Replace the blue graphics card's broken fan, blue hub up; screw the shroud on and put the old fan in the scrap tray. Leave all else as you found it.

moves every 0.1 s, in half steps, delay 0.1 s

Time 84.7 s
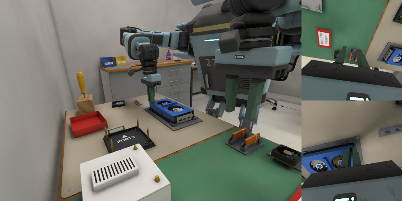C518 R497554418500600500453500588007e468475485 L545531323500600500454500589033e621485325

R500490500
hold
hold
hold
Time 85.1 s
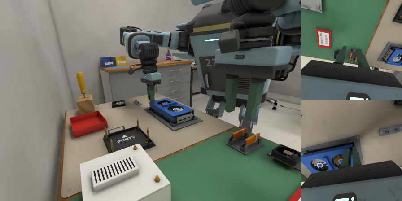C518 R497553419500600500453500588007e468475485 L545531323500600500454500589033e621485325

R499484502
R493470509
R474474536
R453490562
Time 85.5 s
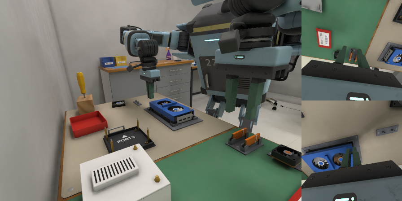C518 R494548422500600500453500588007e468473491 L545531323500600500454500589033e621485325

R438498581e508510606
R431500590e517512611
R432500592
R437504585
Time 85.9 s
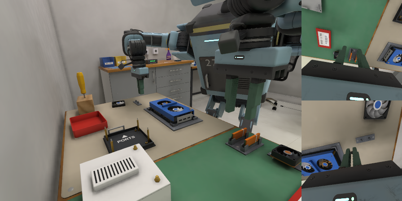C518 R481548440500600499453501588007e471477514 L545531323500600500454500589033e621486325

R452522564502502501500
R469542539
R485546516
R495538503
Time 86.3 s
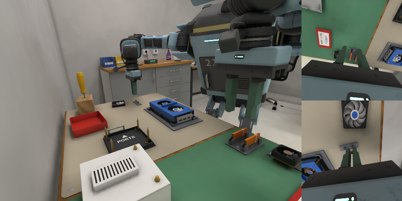C518 R474555450500600500454500589007e474482524 L545531323500600500454500589033e621486325

R500520500
hold
hold
hold
hold
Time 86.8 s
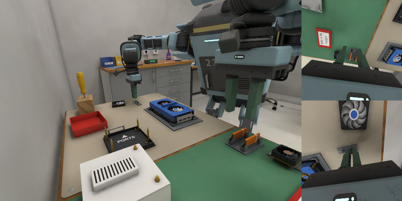C518 R474558450500600500454500589007e474483523 L545531323500600500454500589033e621486325

R501508498
R504514498
R503514500
R501510498
hold
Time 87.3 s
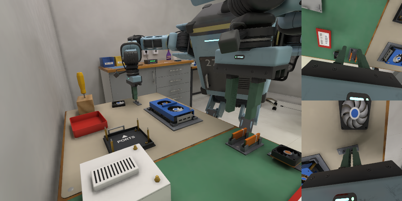C518 R474560450500600500454500589007e474483523 L545531323500600500454500589033e621486325

R500502500
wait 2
R500504500
R500508500
hold
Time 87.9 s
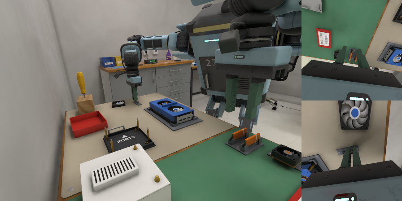C518 R474561450500600500454500589007e474484522 L545531323500600500454500589033e621486325

R500504500
hold
hold
R500504500500500500511
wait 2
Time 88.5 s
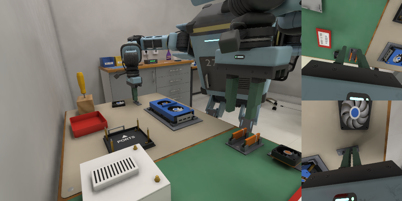C518 R474561450500600500454499589018e474484522 L545531323500600500454500589033e621486325

hold
hold
hold
R500484500
R501464498
